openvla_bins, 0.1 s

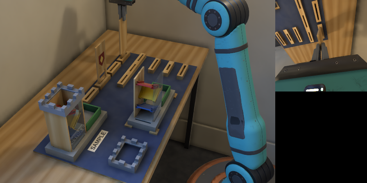R -69 -342 1477, 0 80 60, -93 -22 30, 5. Camera 842, 0 -80 -60

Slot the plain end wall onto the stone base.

128 131 116 128 121 123 0
